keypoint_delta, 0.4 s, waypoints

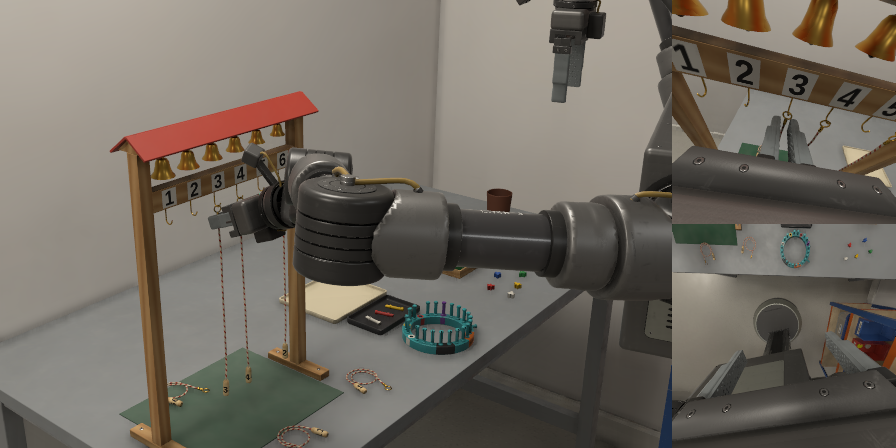R 357 297 1345, 0 100 0, 42 0 91, 110. L -176 487 1264, -72 38 58, 63 0 78, 11. Base. Camera 835, 0 36 93, 100 0 0

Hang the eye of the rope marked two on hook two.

R500500500 L501500499506501507495501494 B500500500
